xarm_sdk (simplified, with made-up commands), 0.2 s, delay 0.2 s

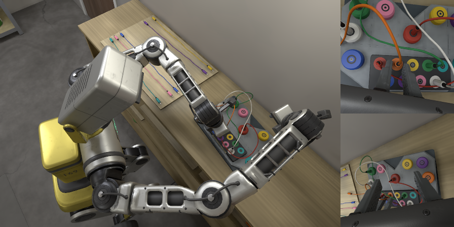R 621 -200 211, 28 40 -87, 21 -91 -35, 62. L 503 -87 65, 47 1 -88, 2 -100 0, 20. Base. Camera 157 -435 928, 17 48 -86, 94 -35 -1
right.set_servo_cartesian([621.4, -199.5, 211.2, -158.3, -19.9, 5.5])
right.set_gripper_position(476)
left.set_servo_cartesian([502.6, -87.4, 65.2, 180.0, -28.2, 0.9])
left.set_gripper_position(151)
base.move(0.0, 0.0, 0.0)

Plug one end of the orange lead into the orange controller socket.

right.set_servo_cartesian([607.6, -154.4, 196.9, -155.3, -13.4, -1.2])
left.set_servo_cartesian([490.9, -68.7, 111.0, 176.3, -26.1, 6.3])
left.set_gripper_position(152)
base.move(0.1, 0.0, 0.0)
